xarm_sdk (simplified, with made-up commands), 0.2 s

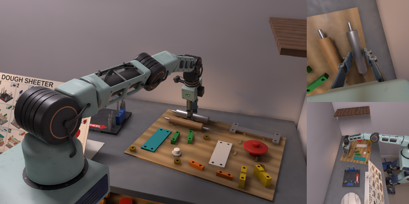R 812 -54 837, 28 2 -96, 96 2 28, 44. Base. Camera -392 -474 1509, 80 41 -44, 47 -88 2
arm.set_servo_cartesian([812.4, -53.7, 837.5, 163.5, -0.5, 91.5])
arm.set_gripper_position(269)
base.move(0.0, 0.0, 0.0)

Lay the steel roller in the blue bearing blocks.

arm.set_servo_cartesian([812.4, -53.7, 837.5, 163.4, -0.5, 91.4])
arm.set_gripper_position(23)
base.move(-0.2, 0.2, 0.0)
